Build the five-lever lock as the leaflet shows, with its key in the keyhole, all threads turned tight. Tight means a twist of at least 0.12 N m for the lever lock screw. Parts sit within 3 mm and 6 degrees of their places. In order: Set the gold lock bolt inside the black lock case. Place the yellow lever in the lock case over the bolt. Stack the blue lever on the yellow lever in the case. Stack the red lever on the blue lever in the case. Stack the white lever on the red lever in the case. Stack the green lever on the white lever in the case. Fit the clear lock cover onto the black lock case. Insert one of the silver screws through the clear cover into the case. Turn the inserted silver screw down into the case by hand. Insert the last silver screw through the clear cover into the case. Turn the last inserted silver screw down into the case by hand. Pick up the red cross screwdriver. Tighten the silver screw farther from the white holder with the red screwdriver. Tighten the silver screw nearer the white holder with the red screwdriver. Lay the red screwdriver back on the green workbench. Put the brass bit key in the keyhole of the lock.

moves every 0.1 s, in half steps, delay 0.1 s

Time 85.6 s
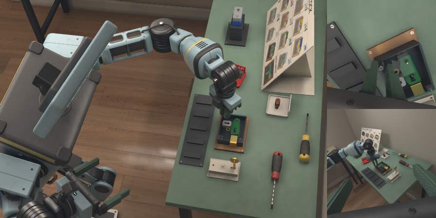C553 R450772410570530565568501427110e390825347 L527864514499600498569499428015e478819574

L500500500500386504500
L500500500498386504500
L500502500500386504500
L500500500500428502485
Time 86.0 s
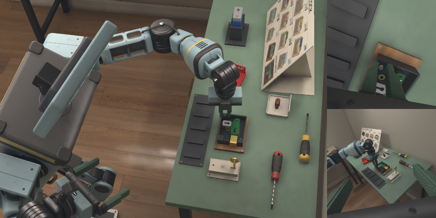C553 R450772410570530565568501427110e390825347 L527864514499600498599501515015e478820573

L500500500500516500500
L500500500500586498500e498492502
L502500502500612496500
L502500502500616496500
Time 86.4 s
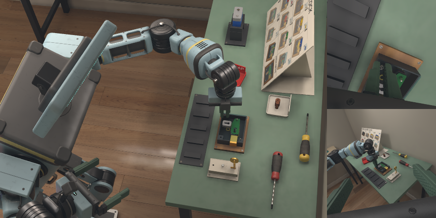C553 R450772410570529565568501427110e389824347 L527864514499600498599501485008e478819573

L502500502500616496500
L502500502500616496500
L502500500500616496500
L504500500500616494500
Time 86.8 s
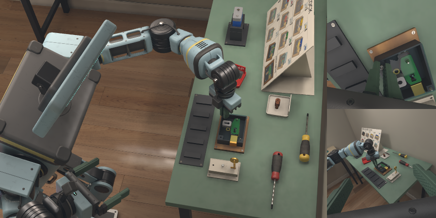C553 R450772410570529565568501427110e389824347 L527864514498600498544499410008e478819573

L504500500500616494500
L504500500500616496500
L504500500500616496500
L504500500500616496500
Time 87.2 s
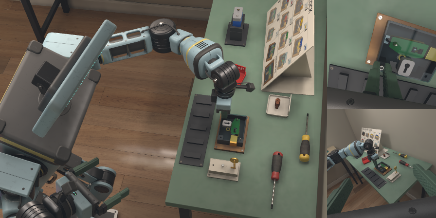C553 R450772410570529565568501427110e389824347 L527864514498600498462497408008e478819573

L504500500500616494500
L502500498500616494500
L502500498500616496500e498492504
L502498498500616498500
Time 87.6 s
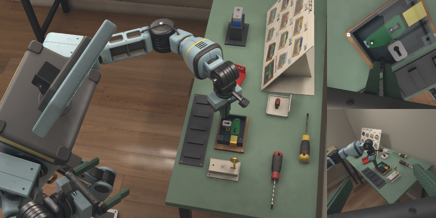C553 R450772410570529565568501427110e389825347 L527864514499600498405499468008e478819574

L502498498500616496500
L502498498500616496500
L502498498500616496500
L502498498500616496500
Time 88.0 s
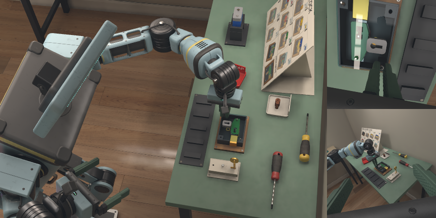C553 R450772410570530565568501427110e390825347 L527864514499600498409500541008e478818574

L502498498500616496500
L502498498500616496500
L500498498500616498500
L500498498500616498500
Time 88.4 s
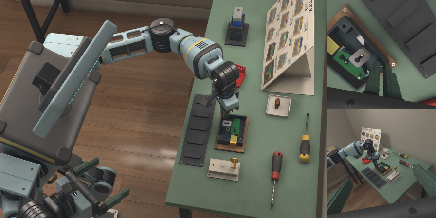C553 R450772410570530565568501427110e390825347 L527864514499600498471502596008e478819574

L500498500500616496500
L500498500500616496500e498494504
L500498500500594498510
L500498500500512500507
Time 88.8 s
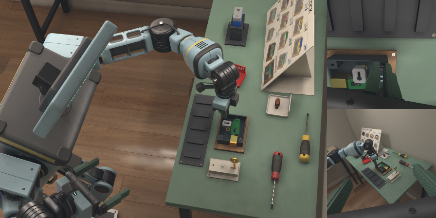C553 R450772410570530565568501427110e390825347 L527864514499600498551502586010e478819574

L500500500500430502500
L500502500500392502500
L500502500500386502500
L500500500498384502500
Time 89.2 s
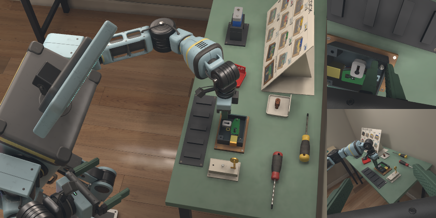C553 R450772410570530565568501427110e390825347 L527864514499600498506502600015e478818574

L500500500498384504500
L500500500500384504500e500494498
L500500500500384504500
L500500500500384502500
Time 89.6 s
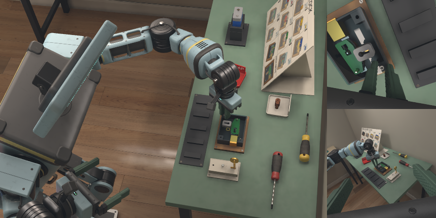C553 R450772410570529565568501427110e389825347 L527864514499600498429501570015e478819574

L500502500500386502500
L500500500500414502500
L500500500498460500500
L500500500500490500500
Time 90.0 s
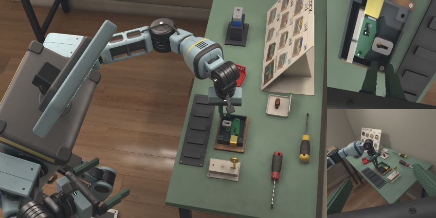C553 R450772410570530565568501427110e389825347 L527864514499600498400499508015e478819573

L500500500500500500500
hold
L500500500500472500500
L500500500500424502500
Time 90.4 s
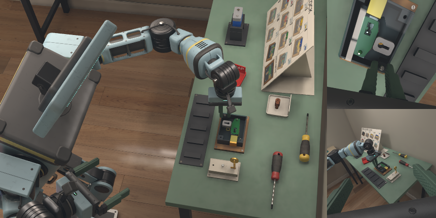C553 R450772410570530565568501427110e389824347 L527864514500600498400499499015e478819574

L500500500500394504500
L500500500500386504500
L500500500500384502500e500496500
L500500500500384502500
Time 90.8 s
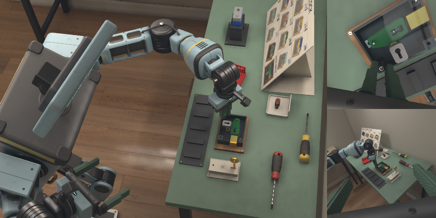C553 R450772410570530565568501427110e389824347 L527864514499600498432498427015e478819573

L500498502498386502500
L500500500498386502500
L500500500500384502500
L500500500500384504500
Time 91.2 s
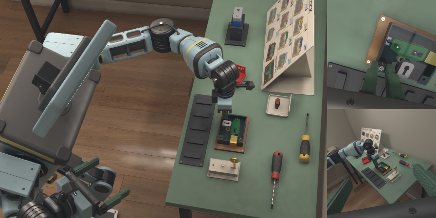C553 R450772410570530565568501427110e389824347 L527864514500600498510498401015e478819574

L500500500500384504500e498496502
L500500500500386504500
L500500500500384502500
L500500500500384502500
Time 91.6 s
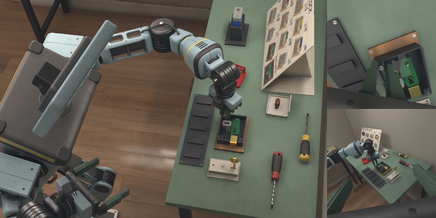C553 R450772410570529565568501427110e389825347 L527864514499600498575499434015e478819574

L500500500498386504500
L500500500498384504500
L500500500500390502485
L500500500500460500500
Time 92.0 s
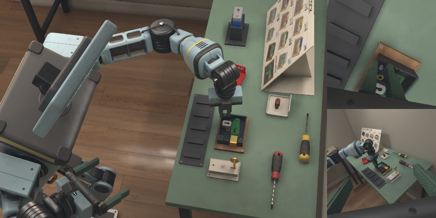C553 R450772410570530565568501427110e389824347 L527864514499600498598501522009e478820574

L502500500500552498500
L502500500500602498500e500492500
L502500500500614496500
L502500500500618496500
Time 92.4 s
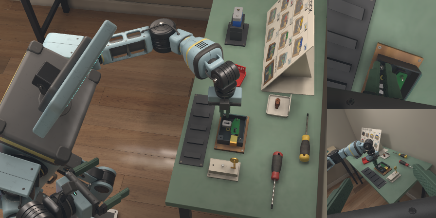C553 R450772410570529565568501427110e389824347 L527864514499600497594500467008e478819574

L502500500502618496500
L502500500502616496500
L502500500500616496500
L502500500500616496500
